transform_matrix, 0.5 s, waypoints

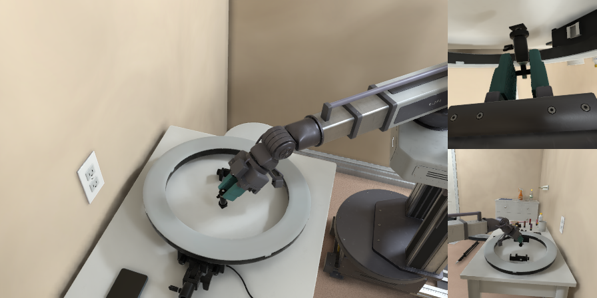R 561 468 846, 55 46 -69, -65 76 -1, 20. Camera 379 1099 1680, 21 -67 -72, -95 -30 1
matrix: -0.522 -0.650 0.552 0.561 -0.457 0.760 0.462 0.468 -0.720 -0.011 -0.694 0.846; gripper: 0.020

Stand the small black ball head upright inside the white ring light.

matrix: -0.523 -0.649 0.552 0.561 -0.456 0.761 0.462 0.468 -0.720 -0.010 -0.694 0.813; gripper: 0.000
